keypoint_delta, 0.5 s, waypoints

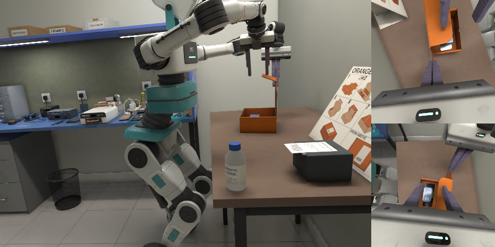R 309 66 1121, 14 91 40, 95 -1 -30, 60. L 409 130 1192, -10 96 -26, -95 -2 30, 2. Base. Camera 303, -2 23 97, 100 8 0

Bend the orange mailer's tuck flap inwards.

R504492490512500495485502504 L500499500504501499495501502 B500500500
